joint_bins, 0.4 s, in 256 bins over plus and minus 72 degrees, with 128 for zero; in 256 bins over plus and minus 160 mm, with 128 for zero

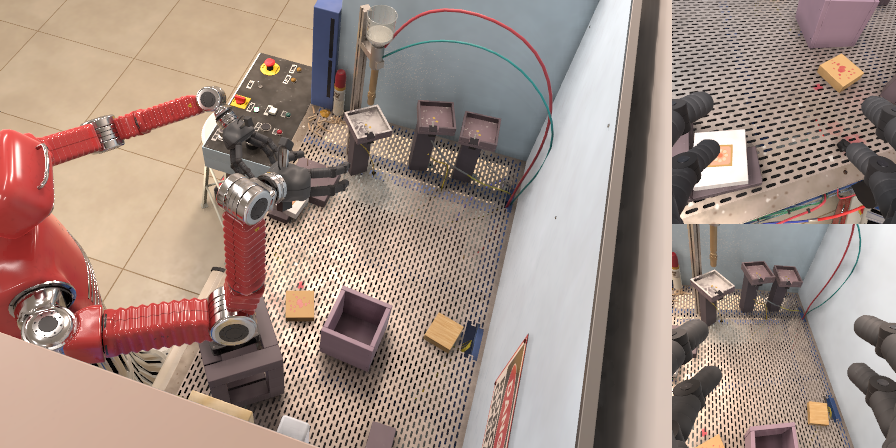R joints 84 16 -8 94 41 -107 76, 629 -212 664, 82 35 -45, 51 -80 31, 95, tips 18 -57 148, 18 54 148, -18 54 148, -18 -54 148. L joints 48 35 -29 80 -88 72 -132, 639 170 239, 29 -79 -54, -89 -43 14, 97, tips 18 59 147, 18 -54 147, -18 -54 147, -18 54 147. Torso joints 499. Camera 236 -958 1699, 29 49 -82, 90 -44 5

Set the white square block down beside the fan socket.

156 123 91 92 144 131 129 214 128 116 127 128 148 126 128 148 126 128 108 126 140 117 110 106 99 123 136 196 128 127 128 128 128 128 128 128 128 128 128 128 129
